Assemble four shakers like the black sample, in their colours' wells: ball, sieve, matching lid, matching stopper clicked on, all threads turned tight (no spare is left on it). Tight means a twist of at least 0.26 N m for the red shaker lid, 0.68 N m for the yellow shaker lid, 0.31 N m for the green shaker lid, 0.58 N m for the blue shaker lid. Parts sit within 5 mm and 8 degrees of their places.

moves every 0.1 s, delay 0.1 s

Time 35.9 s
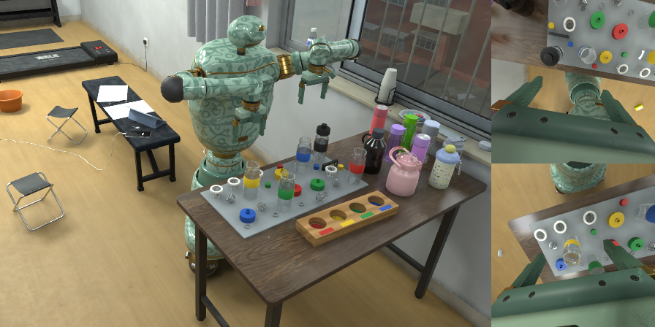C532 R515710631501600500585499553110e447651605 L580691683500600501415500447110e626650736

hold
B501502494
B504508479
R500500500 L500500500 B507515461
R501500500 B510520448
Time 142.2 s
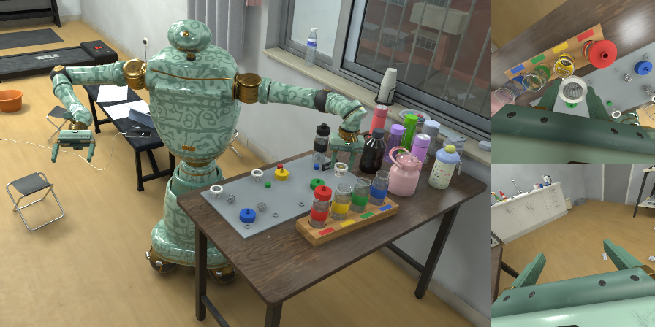C532 R357715583508529405400500492110e316684696 L598710582499600500401499511048e588676651

L511531496
L503524498
L499513499
L499505500
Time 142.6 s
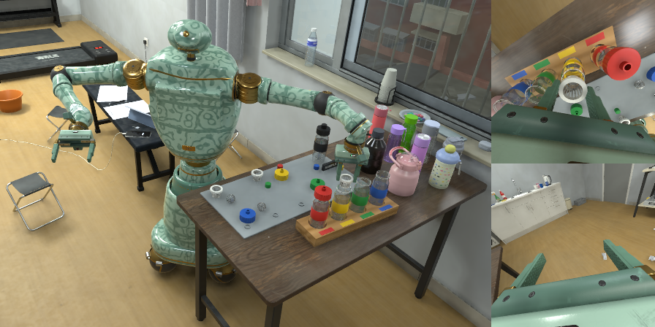C532 R357715583508529405400500492110e316684696 L602722580500600500401500511048e587678650

hold
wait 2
L500501500
L500503501
L500505501
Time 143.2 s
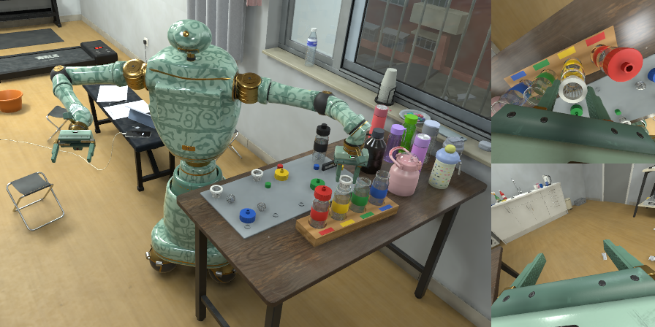C532 R357715583508529405400500492110e316684696 L602722580500600500401500511048e587678650

L500505501
L500506500
L500506500
L500506500
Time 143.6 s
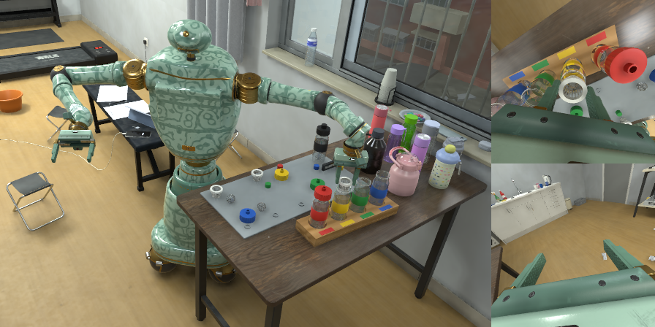C532 R357715583508529405400500492110e316684696 L602724580500600500401500511048e588678650

L500505501
L500505501
L500505501
L500506500
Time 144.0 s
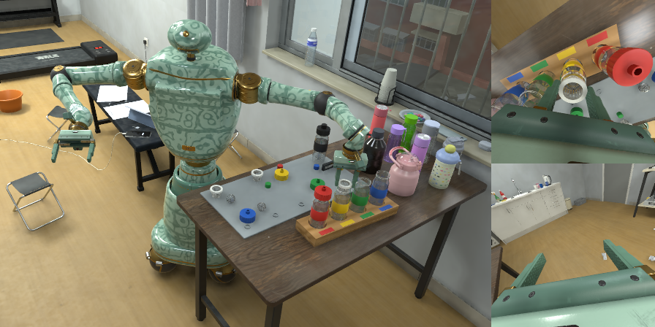C532 R357715583508529405400500492110e316684696 L602727580500600500401500511048e588678651

L500506500
L500505500
L500500500
hold
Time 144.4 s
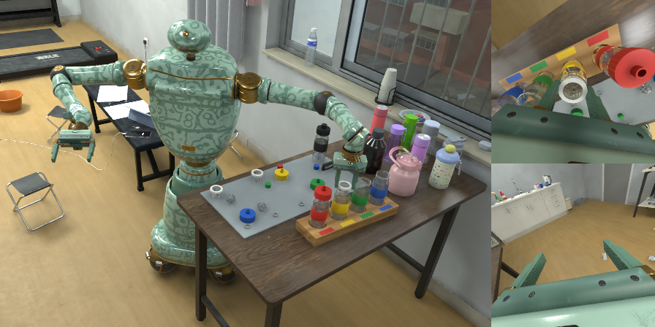C532 R356715583508529405400500492110e316684696 L602728580501600500401501511048e588678651

hold
hold
hold
hold
L500500500500500501523
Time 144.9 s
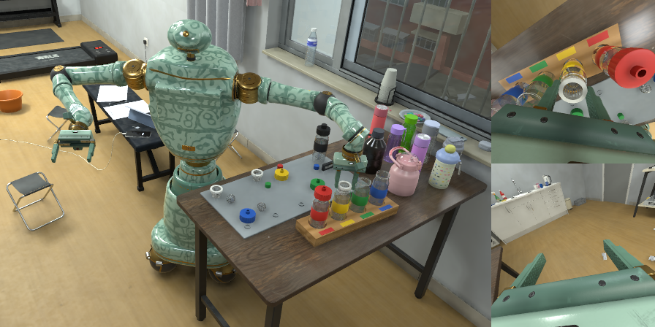C532 R357715583508529405400500492110e316684696 L602728580501600500401500511048e588678651

hold
hold
hold
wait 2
L500487501500499500500
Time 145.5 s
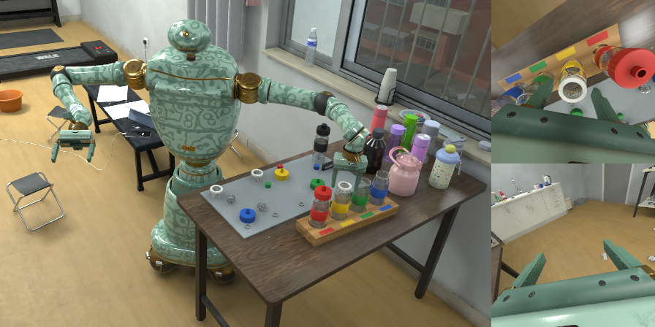C532 R357715583508529405400500492110e316684696 L602729580500600500401500511071e588678651

L497475501
L485469504500498500500
L472473507500496500500
L460488510500495499500
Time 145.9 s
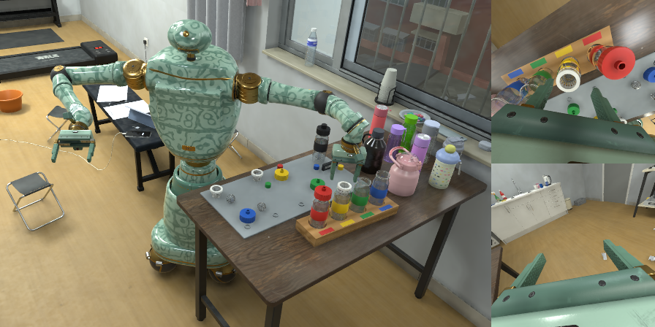C532 R357715582508529405400500492110e316684696 L598719581500600500400500509071e588677651

L453505512500495500500
L449515513501495501500
L450517513501495501500
L449517513500496501500
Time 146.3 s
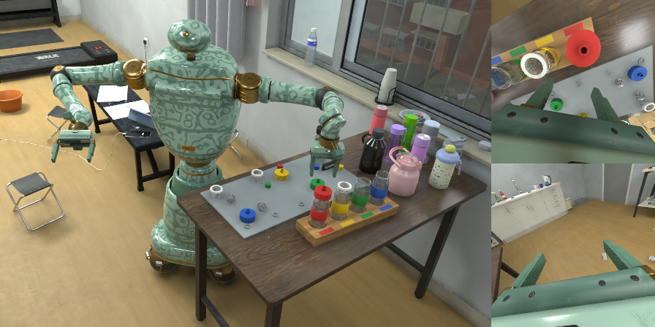C532 R357715583508529405400500492110e316684696 L579721585501600500400501501071e589676656

L448517513500496501500
L448517513500495501500
L449517513501495501500
L449517513501495501500
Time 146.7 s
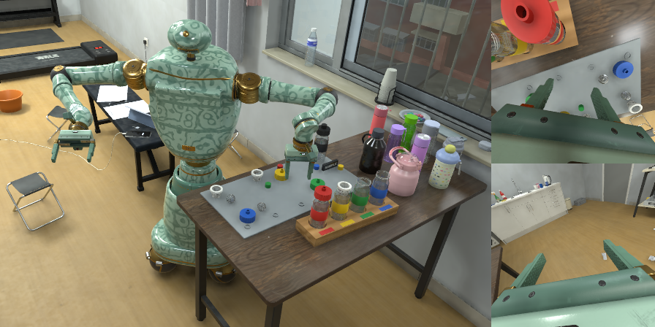C532 R357715583508529405400500492110e316684696 L557728590501600499400501495071e589676656

L448517513501496501500
L448517512500496501500
L449516512500495501500
L449516513500495501500e486512472
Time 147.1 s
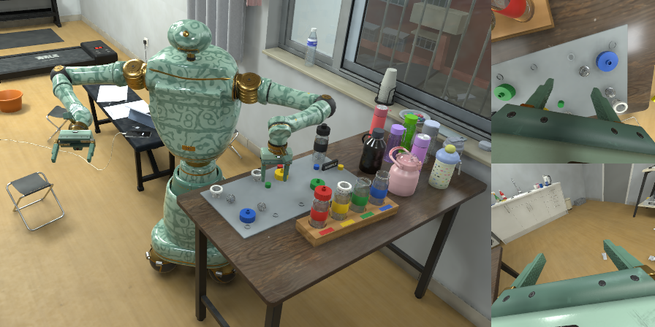C532 R357715583508529405400500492110e316684696 L536735595500600500401500488071e587681648

L449516513500496500500e483514469
L449516512500496500500
L449517513500495501500
L452516512500495501500
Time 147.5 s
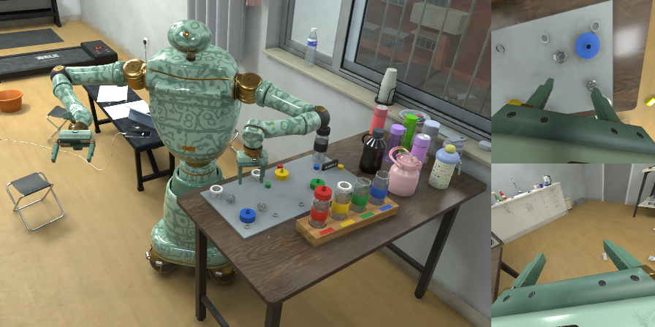C532 R357715583508529405400500492110e316684696 L515742600501600500402501482071e580687635

L458516511500496501500
L473518507
L487520504500499500500
L497513501
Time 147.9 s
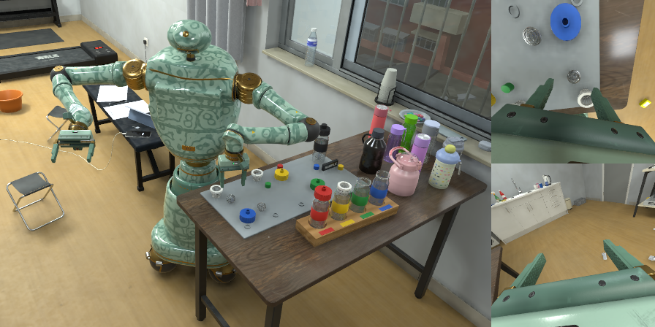C532 R357715582508529405400500492110e316684696 L500749603500600500403500477071e570694624

hold
hold
hold
L501509501500500500492
L501519501
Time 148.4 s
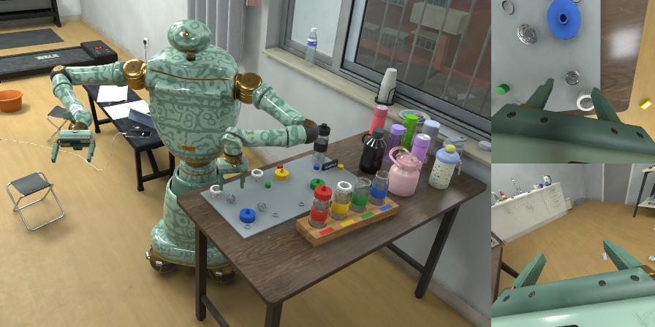C532 R357715583508529405400500492110e316684696 L500752603500600500403500476071e569696624

L500526501
L500527500
L501523500
L501517500
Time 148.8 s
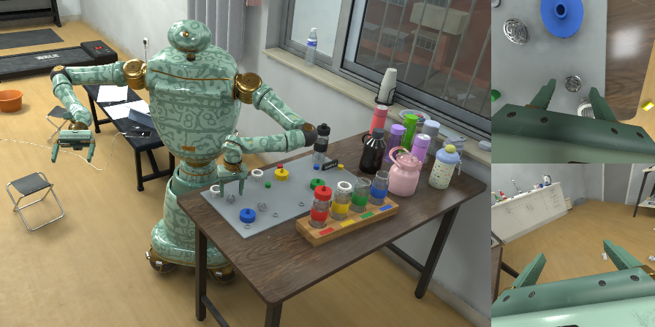C532 R357715583508529405400500492110e316684696 L500761604501600500403501477063e568701625

L500509500
hold
hold
hold
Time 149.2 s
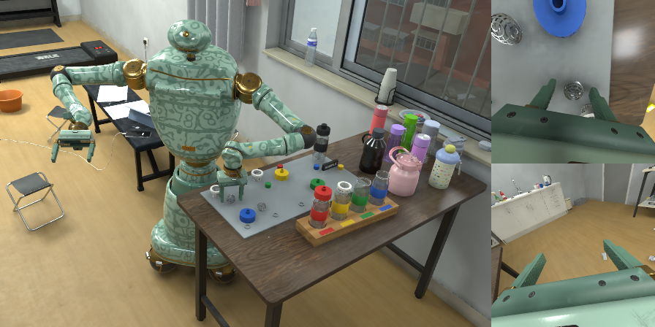C532 R357715583508529405400500492110e316684696 L500766603500600500403500477063e568703626

L500499501500500500460
L500500501500500500460
L500500500500500500460
L500500500500500500465
hold
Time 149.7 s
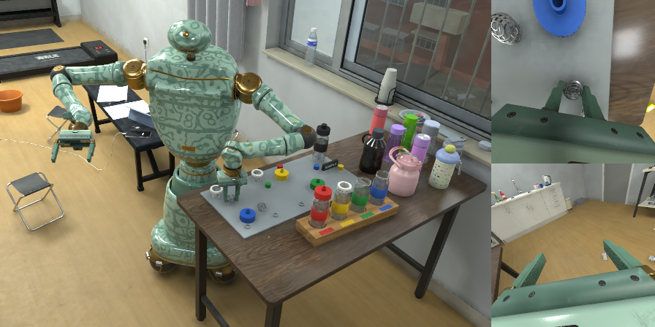C532 R357715583508529405400500492110e316684696 L500766604500600500403500476034e568703626

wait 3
L501486500
L504473500
L519468499
L536471497
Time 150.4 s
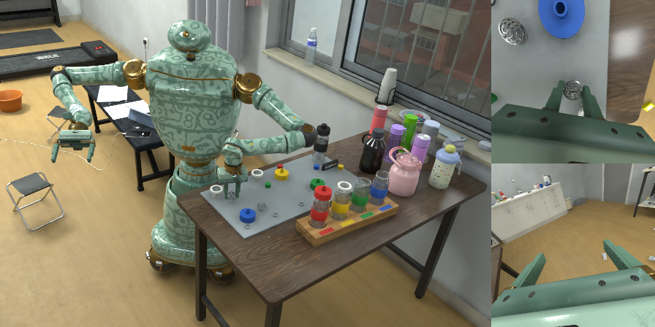C532 R357715582508529405400500492110e316684696 L501761603500600500403500477033e569701626

L548474496
L552476495
L553478495500500500500
L553478495
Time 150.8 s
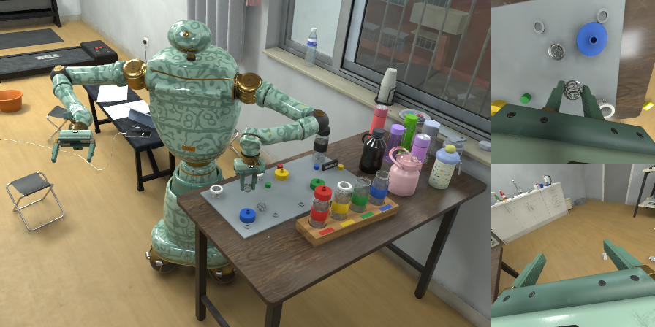C532 R357715583508529405400500492110e316684696 L518750602500600500403500477033e581689637

L553479496
L553478495
L553478495
L554478495
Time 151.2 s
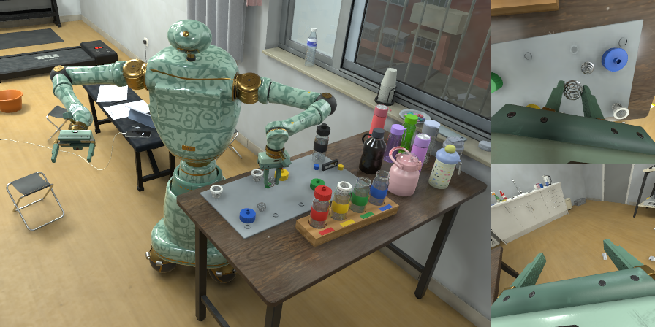C532 R357715583508529405400500492110e316684696 L540741600500600500403500477033e588679653

L554478495
L553479495
L552479495
L552478496
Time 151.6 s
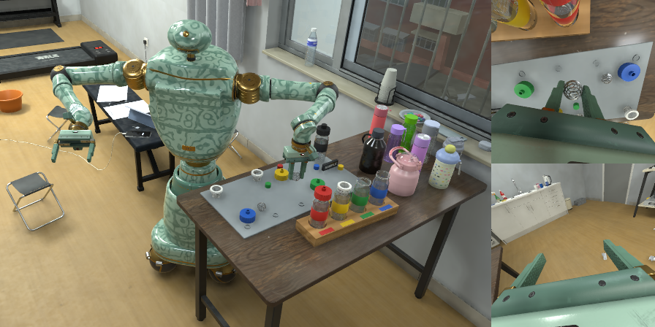C532 R357715583508529405400500492110e316684696 L562732598500600500403500477033e591672664

L553478496
L553478495
L552479495
L552479495500500500500e500506492
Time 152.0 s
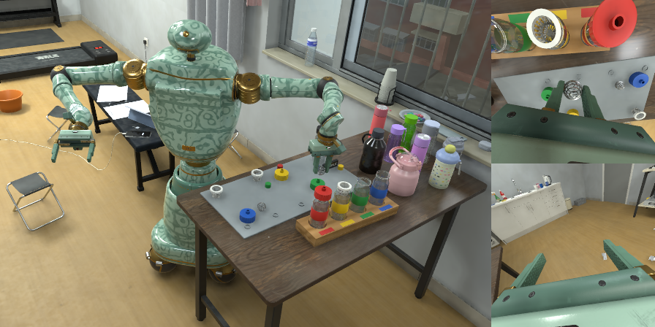C532 R357715583508529405400500492110e316684696 L584722596500600500403500477033e591670668

L552479495
L553480495
L553485495
L551494494
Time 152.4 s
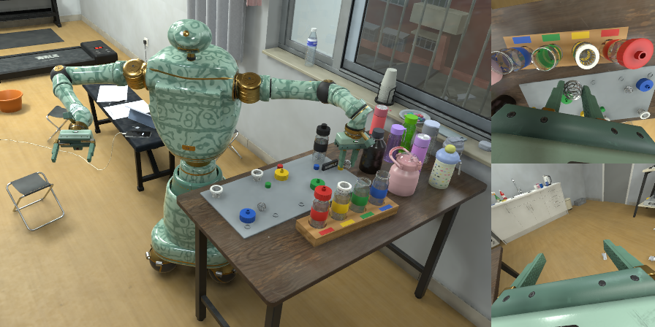C532 R357715583508529405400500492110e316684696 L607714595499600500403499477033e591672663

L538514496
L523532497
L511534499
L503527499
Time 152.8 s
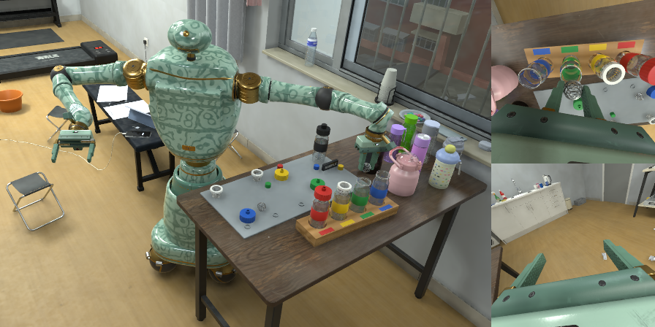C532 R357715582508529405400500492110e316684696 L623718593499600500403499477033e589675655

L500515499
hold
hold
hold
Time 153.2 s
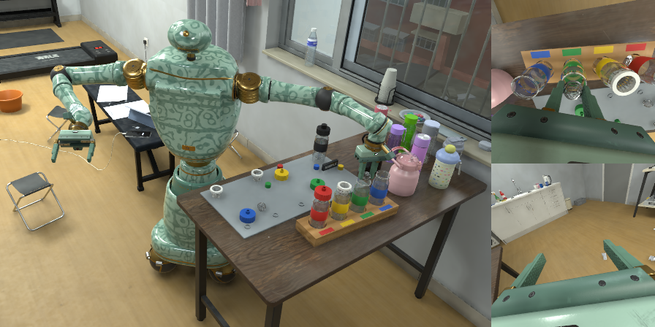C532 R357715583508529405400500492110e316684696 L624725593500600500403500477033e589676656

L499506501
L498511501
L498509501
hold
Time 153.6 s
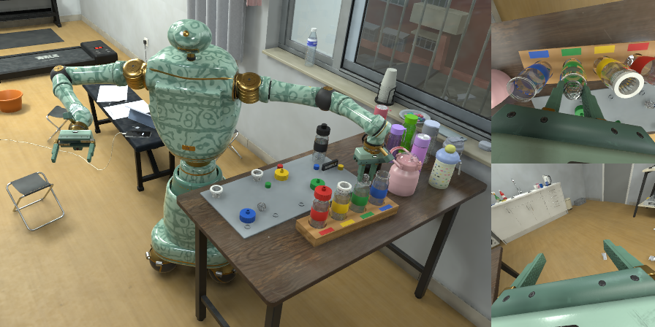C532 R357715583508529405400500492110e316684696 L623728593500600500403500477033e589676657

hold
hold
L500501500500499500527
hold
hold
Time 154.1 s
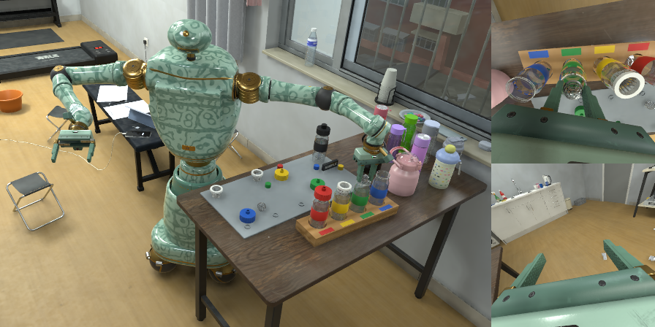C532 R357715583508529405400500492110e316684696 L623728593500600500403500476051e589675657

hold
hold
hold
hold
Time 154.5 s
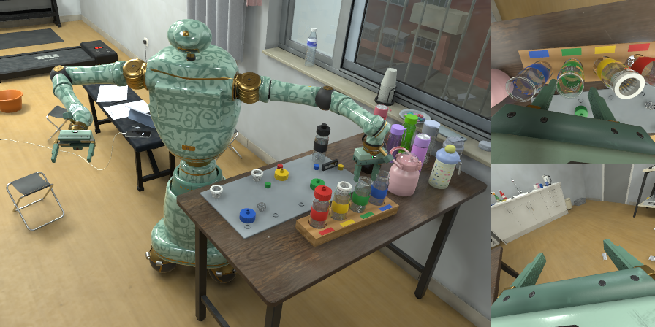C532 R357715583508529405400500492110e316684696 L623728593501600500403501476060e589675657

hold
L499487500500500501516
L496474501
L483468503
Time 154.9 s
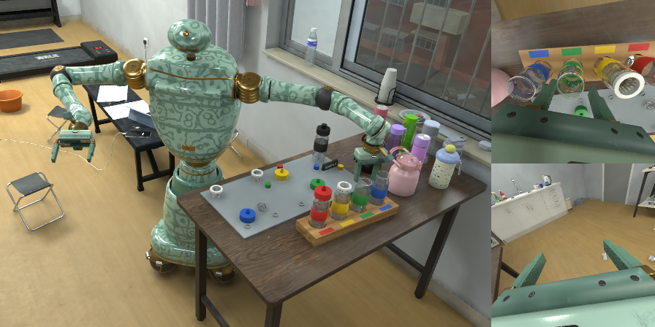C532 R357715583508529405400500492110e316684696 L623727593500600500403500476063e589675657

L468472506
L455486507
L448502508
L444511509e502492522
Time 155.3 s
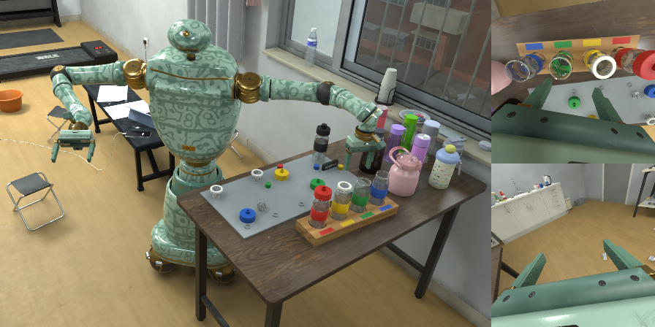C532 R357715583508529405400500492110e316684696 L611716595501600499403500476076e591672663

L443512510e501495516
L442512510e501498511
L443512509
L443512509500501501500
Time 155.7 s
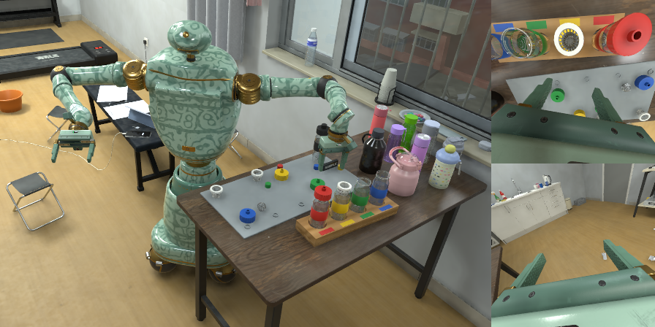C532 R357715582508529405400500492110e316684696 L588721598501600500403501476076e591669670

L442514510
L443513509
L442513509
L442513509
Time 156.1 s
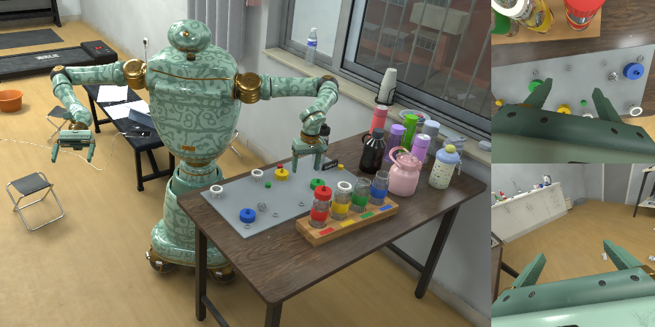C532 R357715582508529405400500492110e316684696 L565726602501600500403501477076e591669669

L442513509
L442512509
L443512509
L443513509
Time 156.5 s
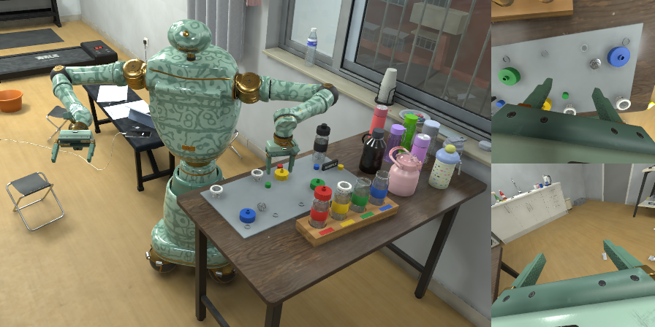C532 R357715583508529405400500492110e316684696 L538732605501600500403500477076e589678654

L443513510e481529456
L443512510e474527453
L443511509500500500500
L443512509
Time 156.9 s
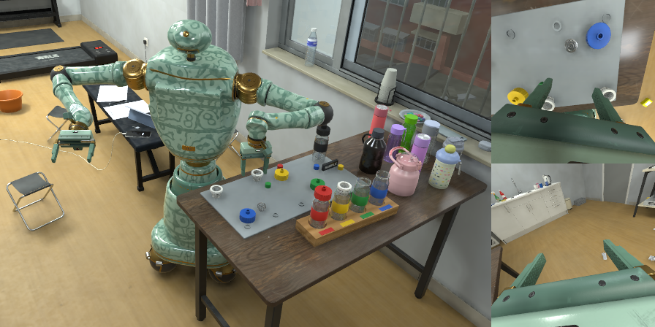C532 R357715582508529405400500492110e316684696 L518737608500600500403500477076e582687640

L444512509
L446512509
L451512508
L467517507
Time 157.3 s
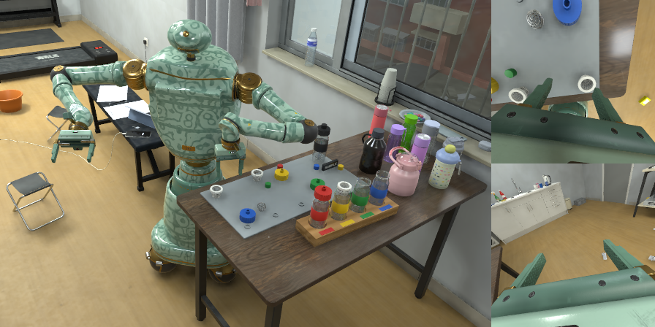C532 R357715582508529405400500492110e316684696 L492743612501600500403501477076e560698617

L485519503e486519497
L497514501
L500505500
hold
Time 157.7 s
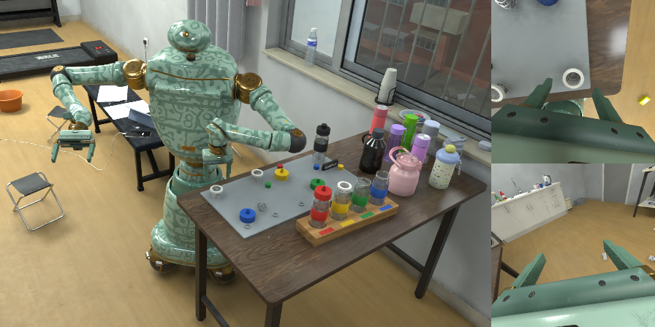C532 R357715583508529405400500492110e316684696 L486749613500600500403500477076e557703616

hold
L500508501
L500518502
L500524502
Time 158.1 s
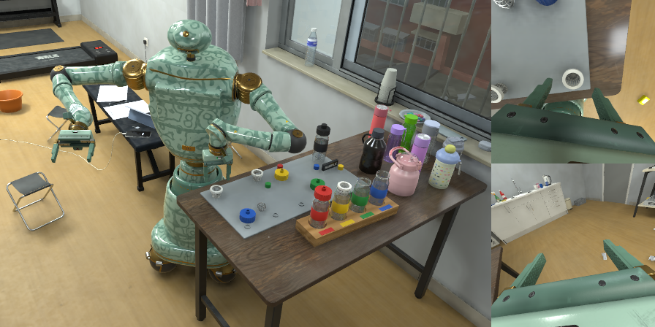C532 R357715583508529405400500492110e316684696 L485750613500600500403500476076e557703616

L500525501
L500521500
L501516500
L500508501
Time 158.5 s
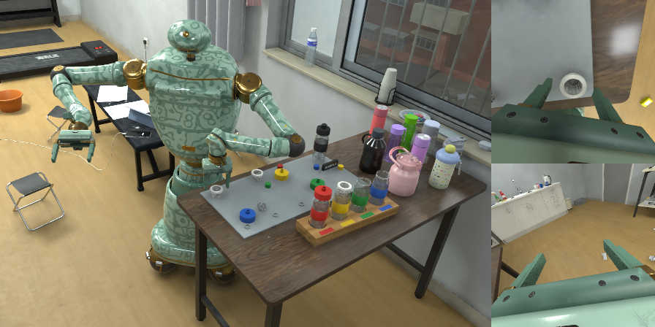C532 R357715583508529405400500492110e316684696 L485760613500600500403500476076e557710619

hold
hold
hold
L501500500500500500460
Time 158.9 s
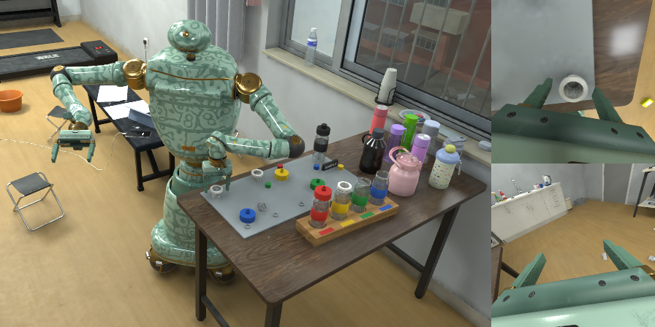C532 R357715583508529405400500492110e316684696 L485762614500600500403500477076e557711620

L501500500500500500460
L500500500500500500460
L500499500500500500490
L500499500500500500490
L500500500500500500490
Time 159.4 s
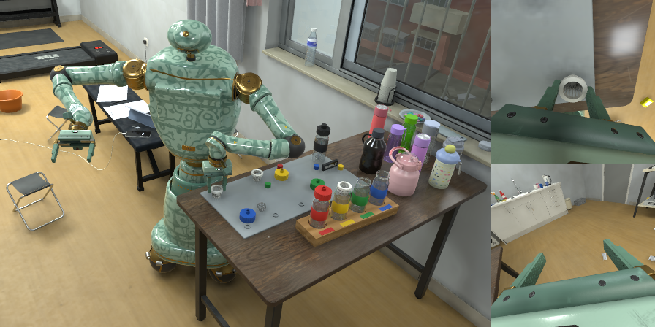C532 R357715583508529405400500492110e316684696 L486762613500600500403500477048e557711620

hold
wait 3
L500486501
L502472500
L509461499e508475493
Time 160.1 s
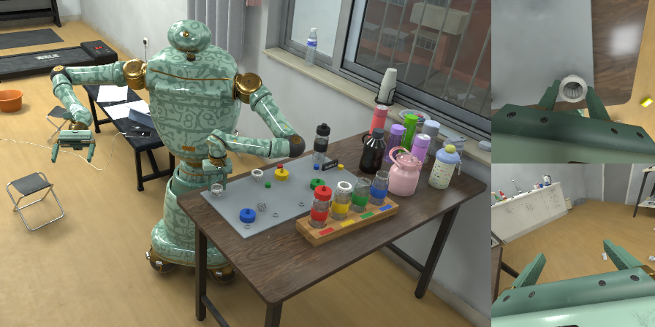C532 R357715582508529405400500492110e316684696 L486757613500600500403500477048e557707618

L518457498e516471499
L532462496e529470512
L544471493e539472525
L552479492e543475536
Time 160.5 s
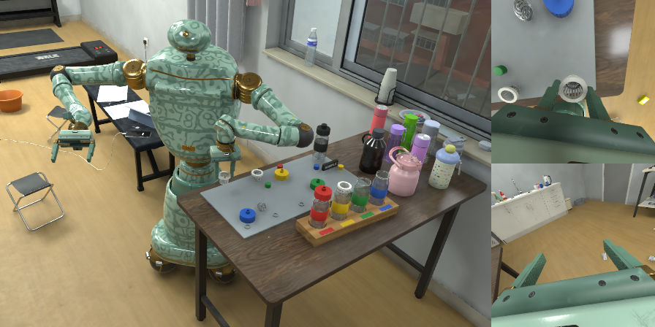C532 R357715582508529405400500492110e316684696 L495743612500600500403500477048e564699620

L555483492
L555485492
L555485492
L555485491
